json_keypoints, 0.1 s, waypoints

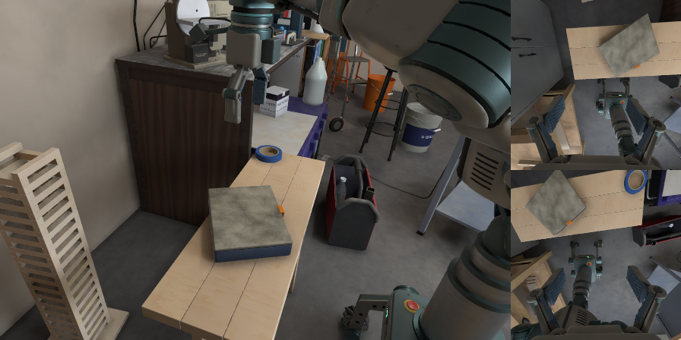R 501 -146 484, 0 0 -100, 0 -100 0, 96. L 573 254 441, 0 0 -100, 0 -100 0, 96. Base. Camera 356 733 645, 32 -79 -52, -91 -41 6
{"right": {"points": [501.5, -145.7, 604.3, 501.6, -87.6, 484.4, 501.3, -203.5, 484.2]}, "left": {"points": [572.9, 254.1, 561.0, 572.9, 196.0, 441.0, 572.7, 312.0, 440.9]}, "base": [0.0, 0.0, 0.000]}

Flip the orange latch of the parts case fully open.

{}
